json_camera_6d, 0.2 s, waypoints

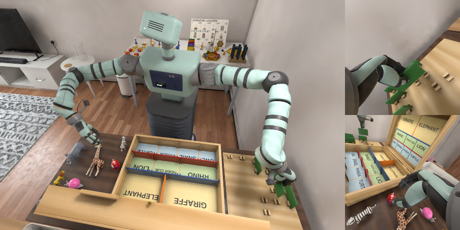R -353 106 765, 41 51 76, 39 65 -65, 34, tips 13 16 104, 20 62 105, 6 63 105. L 438 278 659, 4 71 70, -99 -7 13, 1, tips 13 -32 105, 20 -46 106, 5 -46 105. Base. Camera 818, -1 -70 -71
{"right": {"position": [-0.353, 0.106, 0.765], "rotation": [0.821, -0.566, -0.070, 0.393, 0.651, -0.649], "gripper": 0.034, "thumb": [0.013, 0.016, 0.104], "index": [0.020, 0.062, 0.105], "middle": [0.006, 0.063, 0.105]}, "left": {"position": [0.438, 0.278, 0.659], "rotation": [-0.146, 0.696, -0.703, -0.988, -0.074, 0.133], "gripper": 0.001, "thumb": [0.013, -0.032, 0.105], "index": [0.020, -0.046, 0.106], "middle": [0.005, -0.046, 0.105]}, "base": [0.000, 0.000, 0.000]}

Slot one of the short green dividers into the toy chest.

{"right": {"position": [-0.354, 0.107, 0.765], "rotation": [0.821, -0.566, -0.071, 0.393, 0.651, -0.650], "gripper": 0.034, "thumb": [0.013, 0.016, 0.104], "index": [0.020, 0.062, 0.105], "middle": [0.006, 0.062, 0.105]}, "left": {"position": [0.386, 0.268, 0.668], "rotation": [-0.146, 0.691, -0.708, -0.988, -0.074, 0.132], "gripper": 0.000, "thumb": [0.014, -0.045, 0.100], "index": [0.019, -0.040, 0.103], "middle": [0.005, -0.041, 0.102]}, "base": [0.000, 0.000, 0.000]}
